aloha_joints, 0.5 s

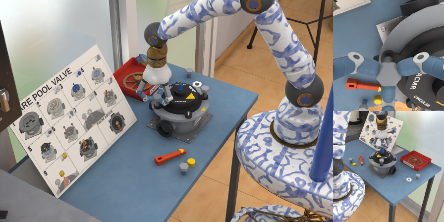R joints -21 25 -7 103 4 52 152, 494 122 121, 0 0 -100, -76 -65 0, 23, tips 0 -20 130, 17 10 130, -17 9 130. Torso joints 491. Base. Camera -188 1262 1195, 38 -66 -64, -87 -49 0
[-0.375, 0.433, -0.126, 1.800, 0.063, 0.913, 2.661, 0.16, 0.000, -0.020, 0.130, 0.017, 0.010, 0.130, -0.017, 0.009, 0.130, 0.491, 0.000, 0.000, 0.000]

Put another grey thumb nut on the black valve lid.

[-0.396, 0.431, -0.152, 1.795, 0.072, 0.922, 2.756, 0.06, 0.000, -0.014, 0.128, 0.009, 0.005, 0.126, -0.007, 0.004, 0.126, 0.491, 0.000, 0.000, 0.000]
